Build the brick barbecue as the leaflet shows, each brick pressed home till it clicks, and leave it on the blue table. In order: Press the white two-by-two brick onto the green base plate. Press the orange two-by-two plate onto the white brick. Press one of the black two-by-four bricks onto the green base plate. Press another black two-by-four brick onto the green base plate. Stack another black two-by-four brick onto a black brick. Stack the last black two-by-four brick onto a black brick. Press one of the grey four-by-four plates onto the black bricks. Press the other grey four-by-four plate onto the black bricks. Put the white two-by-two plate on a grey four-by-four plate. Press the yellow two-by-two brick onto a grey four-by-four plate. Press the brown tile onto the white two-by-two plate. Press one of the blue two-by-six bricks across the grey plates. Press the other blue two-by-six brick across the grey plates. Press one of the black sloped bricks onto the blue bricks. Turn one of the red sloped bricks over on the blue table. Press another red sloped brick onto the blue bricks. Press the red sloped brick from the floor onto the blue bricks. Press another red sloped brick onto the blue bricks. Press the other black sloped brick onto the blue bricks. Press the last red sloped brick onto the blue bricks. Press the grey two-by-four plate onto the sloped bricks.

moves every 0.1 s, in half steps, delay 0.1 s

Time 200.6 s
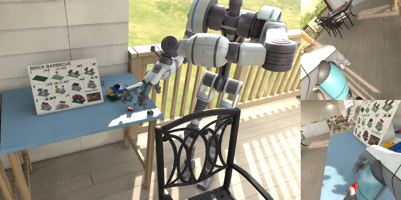C533 R480744601490571430401495509023t524527633i525589635m509554593e576707732 L508667514500600500554500584119t521513652i530370654m506370654e630597495

R507454452507514504500
R507446424514514497500
R507452412523508483500
R498470435529498469500
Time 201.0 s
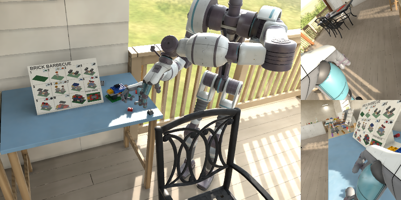C533 R481737593485574434401494516026t524526633i525591635m509554593e578714721 L508666515500600500554500584119t521514652i530370654m506370654e630597495

R493488473532486458500
R488504511532470464500
R490508530530456474500
R492510532524446485500
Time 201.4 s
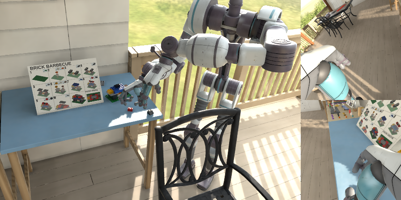C533 R481734586508586450401514509026t524526633i525591635m509554593e555716710 L508667514500600500554500584119t521513652i530370654m506370654e630597495

R492506524520442492500
R494508517518440496500
R494506511517440500500e399428539
R494506511516440502500
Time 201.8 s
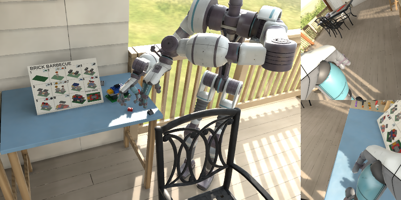C533 R481736592529591472406521474026t524526633i525591635m509554593e534704720 L508666514500600500554500584119t521514652i530370654m506370654e630597495

R496504513511440503500
R498504513510440504500
R498504510511440506500
R500504508510440507500
